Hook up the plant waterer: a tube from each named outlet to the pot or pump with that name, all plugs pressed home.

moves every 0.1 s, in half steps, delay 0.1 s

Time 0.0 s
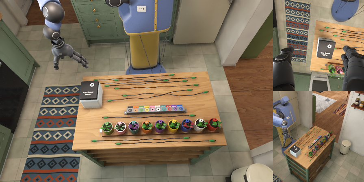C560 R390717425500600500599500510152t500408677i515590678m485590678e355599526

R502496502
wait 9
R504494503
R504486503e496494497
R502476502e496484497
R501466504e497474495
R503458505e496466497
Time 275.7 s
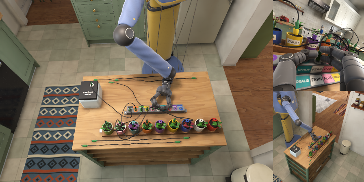C560 R526781378468501405409472530003t500488659i515512661m485516661e475680444

R492522503
R492520503
hold
hold
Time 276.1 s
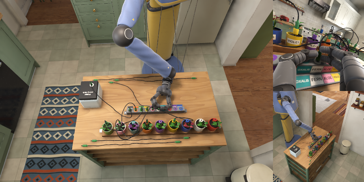C560 R526781378468501405409472530003t500488659i515512661m485516661e474680444

R488498502494502497500
R485480504492502489500
R487478504493502491500
R495484507t500524482i500482489m500479488
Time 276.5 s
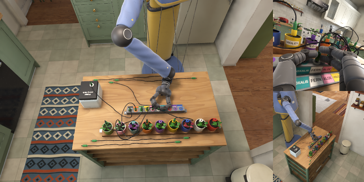C560 R524780377467501405407479532001t500487659i515510659m485513660e471678445

R498498512
R505508509t500521485i500485491m500481489
R505514505498500502500t500518488i500488493m500483491
R503520505t500518487i500487492m500482490
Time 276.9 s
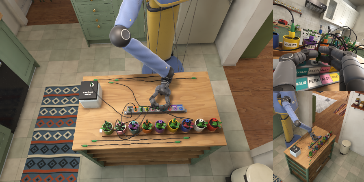C560 R524779378467500406408479533001t500488659i515509660m485514661e472679445

Rt500520485i500485490m500479489
Rt500522483i500482489m500477487
R497512504t500523482i500482488m500476486
R498504502
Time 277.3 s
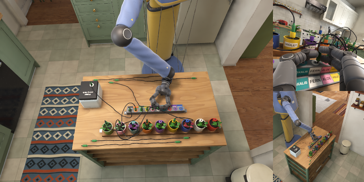C560 R524779378467499406408479533001t500489659i515510660m485515661e472679445

R500502502i500481487
R499502504
hold
hold
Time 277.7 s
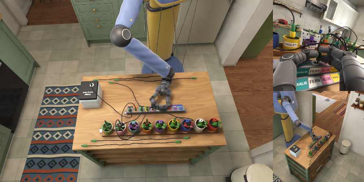C560 R524779378467500406408479532001t500488659i515510660m485515661e471679445

R502496502500500500500
hold
hold
R501496504
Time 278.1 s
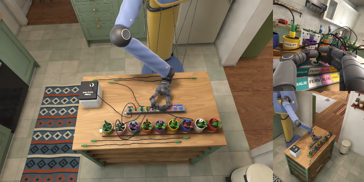C560 R524779378467500406408479532001t500488660i515509660m485514661e471679445

hold
Rt500522482i500482488
R502500502t500513489i500491493m500486491
R502504502498500500500t500497498i500505498m500500497
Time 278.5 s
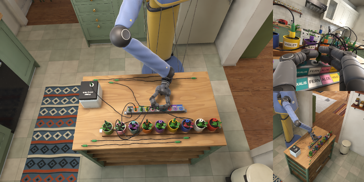C560 R524779378467500406408479532001t500488660i515509660m485514661e471679445

Rt500489499i500512500m500507499
Rt500488500i500513500m500509499
Rt500489501i500512501m500508500
Rt500496500i500508500m500506500
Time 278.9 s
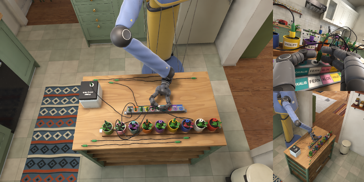C560 R524780378467500406408479532020t500478659i515521660m485521660e472680445

Ri500504500m500501500
Rt500501500i500499500m500499500
Ri500497500m500498500
Ri500496500
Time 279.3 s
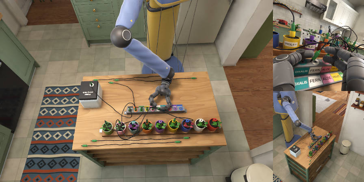C560 R524780378467500406408479532025t500476659i515525660m485523660e472680445

hold
hold
R501496504
hold
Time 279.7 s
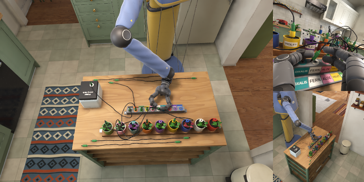C560 R524780378467500406408479532023t500476659i515522660m485522660e472680445

hold
R502498502506504489500
R502498500511508477500
R502496500514510474500
